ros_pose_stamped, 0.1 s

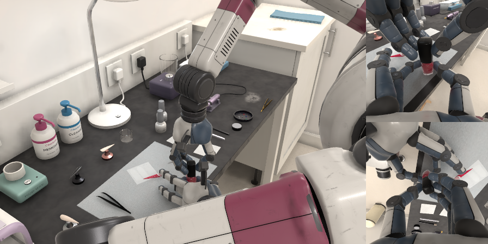R 486 -11 75, 0 0 -100, 95 31 0, 20, tips 0 -17 144, 23 12 145, 0 20 147, -23 11 145. L 483 -5 27, 68 -66 -31, -72 -68 -13, 20, tips 0 20 144, 23 -78 145, 0 -18 147, -23 -77 145. Camera 141 570 638, 46 -71 -54, -84 -54 0
right_pose: {position: {x: 0.4861, y: -0.0110, z: 0.0752}, orientation: {x: 0.587, y: 0.809, z: 0.001, w: 0.002}}
right_gripper: {position: 0.0196}
right_thumb: {thumb_x: 0.0000, thumb_y: -0.0170, thumb_z: 0.1440}
right_index: {index_x: 0.0230, index_y: 0.0119, index_z: 0.1447}
right_middle: {middle_x: 0.0000, middle_y: 0.0204, middle_z: 0.1469}
right_ring: {ring_x: -0.0230, ring_y: 0.0111, ring_z: 0.1449}
left_pose: {position: {x: 0.4832, y: -0.0049, z: 0.0269}, orientation: {x: 0.727, y: -0.358, z: 0.557, w: 0.182}}
left_gripper: {position: 0.0204}
left_thumb: {thumb_x: 0.0000, thumb_y: 0.0204, thumb_z: 0.1439}
left_index: {index_x: 0.0230, index_y: -0.0776, index_z: 0.1455}
left_middle: {middle_x: 0.0000, middle_y: -0.0176, middle_z: 0.1465}
left_ring: {ring_x: -0.0230, ring_y: -0.0771, ring_z: 0.1449}

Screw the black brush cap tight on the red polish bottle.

right_pose: {position: {x: 0.4858, y: -0.0088, z: 0.0752}, orientation: {x: 0.754, y: 0.656, z: -0.004, w: 0.001}}
right_gripper: {position: 0.0046}
right_thumb: {thumb_x: 0.0000, thumb_y: -0.0085, thumb_z: 0.1409}
right_index: {index_x: 0.0230, index_y: 0.0124, index_z: 0.1446}
right_middle: {middle_x: 0.0000, middle_y: 0.0094, middle_z: 0.1438}
right_ring: {ring_x: -0.0230, ring_y: 0.0116, ring_z: 0.1444}
left_pose: {position: {x: 0.4836, y: -0.0045, z: 0.0267}, orientation: {x: 0.727, y: -0.358, z: 0.557, w: 0.181}}
left_gripper: {position: 0.0058}
left_thumb: {thumb_x: 0.0000, thumb_y: 0.0114, thumb_z: 0.1409}
left_index: {index_x: 0.0230, index_y: -0.0775, index_z: 0.1456}
left_middle: {middle_x: 0.0000, middle_y: 0.0012, middle_z: 0.1386}
left_ring: {ring_x: -0.0230, ring_y: -0.0772, ring_z: 0.1448}
